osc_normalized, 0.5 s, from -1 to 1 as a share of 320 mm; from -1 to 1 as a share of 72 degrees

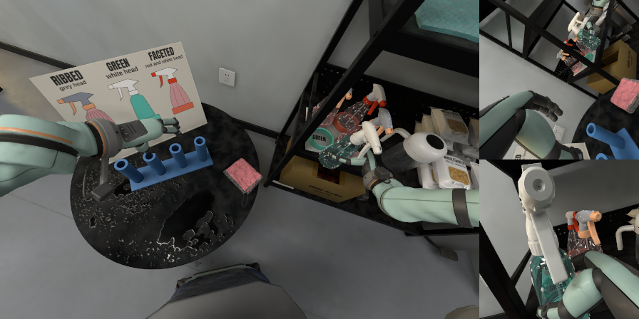R 529 -414 195, 68 54 -50, 62 -78 0, 48, tips 13 10 105, 17 68 105, 3 73 105. L 569 81 275, 30 -14 -94, -44 86 -27, 55, tips 13 -6 104, 18 -73 105, 3 -73 106. Base. Head -12 34. Camera 334 -19 636, 41 -17 -90, -17 -98 10

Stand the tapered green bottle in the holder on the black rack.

[0.272, -0.077, -0.002, -0.002, 0.005, -0.053, 0.17, 0.000, 0.000, 0.000, 0.000, 0.000, 0.000, 0.000, 0.000, 0.000, 0.000, 0.000, 0.000, 0.000, 0.000, 0.000, -0.36, 0.000, 0.000, 0.000, 0.000, 0.000, 0.000, 0.000, 0.000, 0.000, 0.000, 0.000, 0.000, 0.000, 0.000]
